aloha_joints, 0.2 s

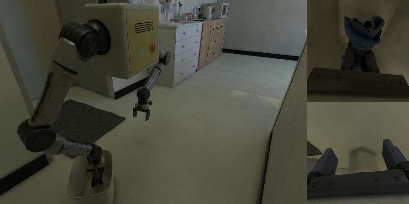R joints 4 57 -86 111 14 -38 -11, 99 -238 263, -1 29 -96, -100 -1 1, 94. L joints 19 36 -108 83 13 -45 43, 122 221 137, -1 0 -100, 79 62 -1, 17. Torso joints 12. Base. Camera -477 692 966, 40 -79 -47, -89 -45 -1
[0.337, 0.621, -1.879, 1.451, 0.224, -0.781, 0.757, 0.18, 0.078, 1.000, -1.498, 1.942, 0.248, -0.667, -0.198, 1.00, 0.012, 0.000, 0.000, 0.000]

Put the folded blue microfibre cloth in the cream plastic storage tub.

[0.299, 0.595, -1.870, 1.333, 0.207, -0.696, 0.761, 0.10, 0.077, 0.999, -1.498, 1.941, 0.246, -0.667, -0.197, 1.00, 0.012, 0.000, 0.000, 0.000]
